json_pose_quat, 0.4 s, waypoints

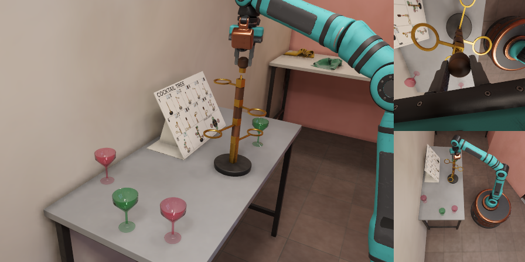R 697 0 430, 0 1 -100, -82 -57 0, 36. Camera -118 902 707, 69 -59 -42, -64 -77 4
{"arm": {"position": [0.697, 0.000, 0.430], "rotation": [0.005, -0.885, 0.466, 0.004], "gripper": 0.036}}

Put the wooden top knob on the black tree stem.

{"arm": {"position": [0.698, -0.002, 0.413], "rotation": [0.003, -0.885, 0.465, 0.001], "gripper": 0.033}}
